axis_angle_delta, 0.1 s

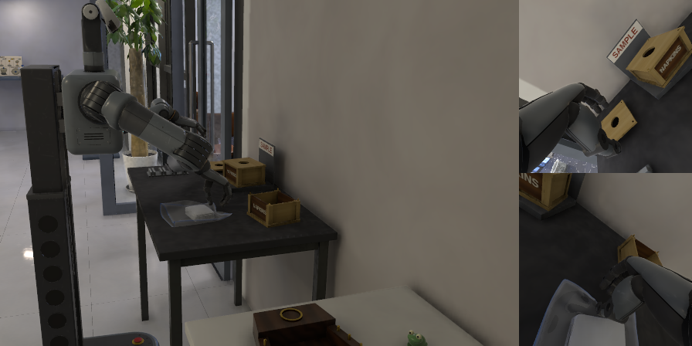R 450 17 862, -5 1 -100, 100 -4 -5, 24, tips 16 26 123, 25 68 125, 6 66 124, -14 66 121. L 433 521 984, 25 21 -95, -97 -1 -26, 66, tips 16 -5 123, 27 -88 125, 6 -88 124, -16 -88 121. Base. Camera 151 -1732 1460, 25 93 -26, 97 -25 2

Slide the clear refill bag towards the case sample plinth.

right position: 0.0 -0.2 0.1; rotation: 0.00 0.00 1.00 2.0; gripper: 2.3; thumb: 0.0 0.0 0.0; index: 0.0 0.0 0.0; middle: 0.0 0.0 0.0; ring: 0.0 0.0 0.0
left position: 0.0 0.0 0.0; gripper: 6.6; thumb: 0.0 0.0 0.0; index: 0.0 0.0 0.0; middle: 0.0 0.0 0.0; ring: 0.0 0.0 0.0
base: 0.0 0.0 0.0
